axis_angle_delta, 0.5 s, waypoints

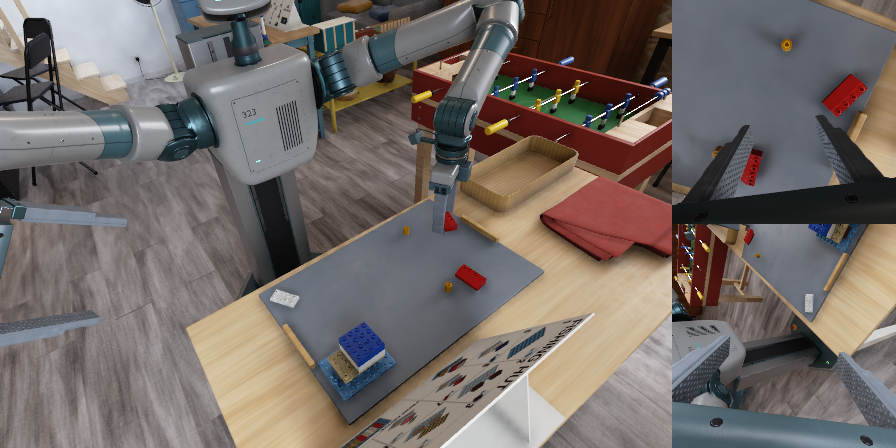R 510 -444 386, -33 66 -67, 23 -63 -74, 128. L 521 220 114, 1 -1 -100, -45 89 -1, 75. Camera 989 -353 732, -66 38 -65, 57 82 -10

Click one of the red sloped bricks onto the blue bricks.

right position: 0.0 0.1 0.0; rotation: -0.89 -0.38 0.25 0.1
left position: -5.2 8.2 -4.9; rotation: 0.01 0.02 1.00 38.3; gripper: 7.8
